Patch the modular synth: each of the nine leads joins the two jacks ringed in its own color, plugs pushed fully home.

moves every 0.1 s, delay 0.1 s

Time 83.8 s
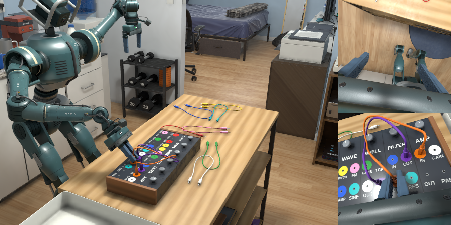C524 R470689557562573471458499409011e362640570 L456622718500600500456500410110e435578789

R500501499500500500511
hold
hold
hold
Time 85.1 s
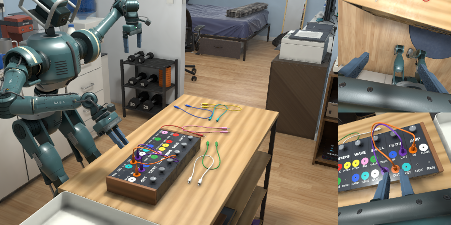C524 R459675562562573471458499409022e352634566 L456622718500600500456500410110e435578789

R500500500
hold
hold
hold
R500488500500500500506
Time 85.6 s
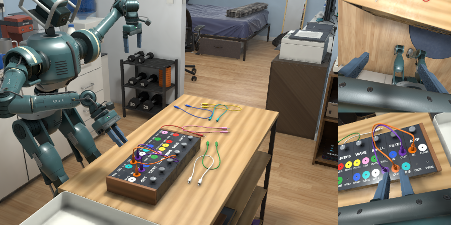C524 R459674562562573471458499409022e351634566 L456622718500600500456500410110e435578789

R500475500
R500465501e500484498
R500465501
R500469500
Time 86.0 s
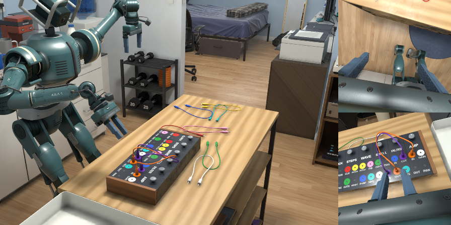C524 R459663562562573471458499409028e351631565 L456622718500600500456500410110e435578789

R500477500
R500488500
R500496500
hold
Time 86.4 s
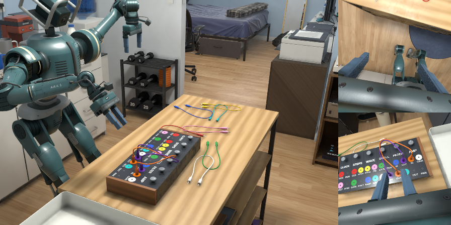C524 R459655562562573471458499409028e352627565 L456622718500600500456500410110e435578789

hold
B501500503
B503499511
B507498523
B512497536
B515496547
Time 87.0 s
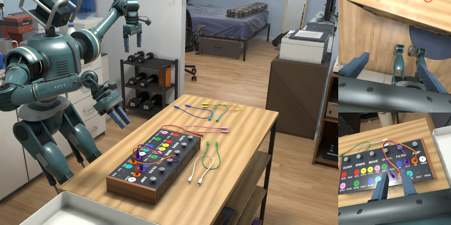C524 R464655565563573473461499408028e358627564 L456622720500600500459500409110e433578791

B518495557
B521494565
B523494571
B524494576
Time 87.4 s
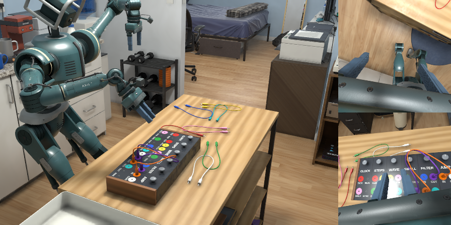C524 R490655579566573483476499403028e385627562 L457622731500600500474500403110e423578797

B525494577
B525494579
B524494577
B523494572
